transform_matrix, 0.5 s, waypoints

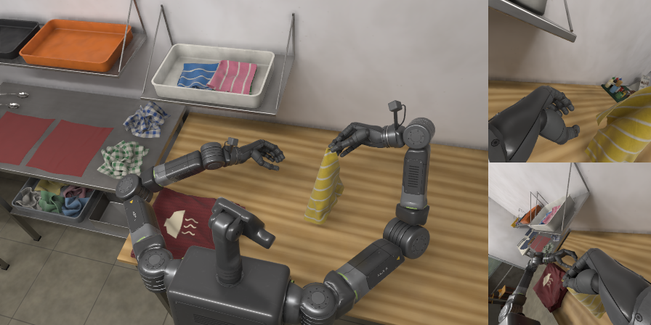R 477 -201 390, -54 77 -33, 84 47 -27, 0, tips 14 42 126, 20 51 126, 4 49 127, -12 47 122, -27 49 109. L 528 -21 217, -12 -86 -49, -99 14 0, 30, tips 15 -24 125, 21 -69 125, 4 -69 125, -13 -70 122, -28 -72 109. Base. Camera -302 -249 1293, 58 24 -78, 27 -96 -10
right matrix: 0.054 0.838 -0.543 0.477 0.423 0.473 0.773 -0.201 0.904 -0.272 -0.329 0.390; gripper: 0.000; thumb: 0.014 0.042 0.126; index: 0.020 0.051 0.126; middle: 0.004 0.049 0.127; ring: -0.012 0.047 0.122; little: -0.027 0.049 0.109
left matrix: -0.066 -0.990 -0.121 0.528 -0.486 0.138 -0.863 -0.021 0.871 0.002 -0.491 0.217; gripper: 0.030; thumb: 0.015 -0.024 0.125; index: 0.021 -0.069 0.125; middle: 0.004 -0.069 0.125; ring: -0.013 -0.070 0.122; little: -0.028 -0.072 0.109
base: 0.000 0.000 0.000

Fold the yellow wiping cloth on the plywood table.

right matrix: 0.002 0.759 -0.652 0.474 0.466 0.576 0.672 -0.213 0.885 -0.305 -0.353 0.391; thumb: 0.017 0.068 0.115; index: 0.019 0.036 0.120; middle: 0.005 0.040 0.122; ring: -0.012 0.048 0.122
left matrix: -0.072 -0.990 -0.118 0.528 -0.493 0.138 -0.859 -0.036 0.867 -0.003 -0.498 0.197; gripper: 0.029; middle: 0.004 -0.070 0.125; ring: -0.013 -0.069 0.122
